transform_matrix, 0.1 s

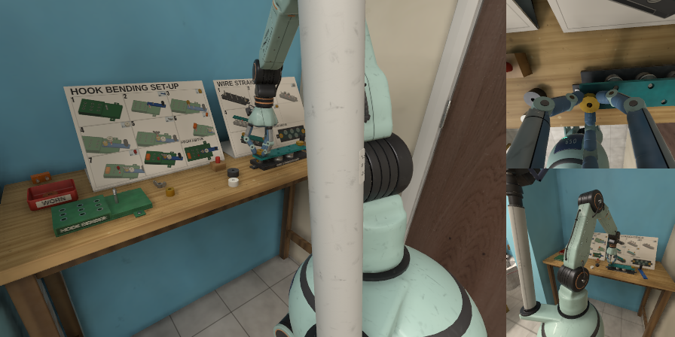R 357 -221 58, 2 2 -100, -73 -68 -3, 23, tips 0 -20 146, 17 8 146, -17 9 146. Base. Camera -162 439 364, 59 -70 -41, -76 -65 2
matrix: 0.682 -0.731 0.016 0.357 -0.732 -0.681 0.022 -0.221 -0.005 -0.027 -1.000 0.058; gripper: 0.023; thumb: 0.000 -0.020 0.146; index: 0.017 0.008 0.146; middle: -0.017 0.009 0.146
base: 0.000 0.000 0.000

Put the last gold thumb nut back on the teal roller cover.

matrix: 0.242 -0.970 0.028 0.356 -0.970 -0.241 0.019 -0.220 -0.012 -0.032 -0.999 0.058; gripper: 0.008; thumb: 0.000 -0.002 0.138; index: 0.000 -0.003 0.136; middle: -0.001 -0.005 0.136
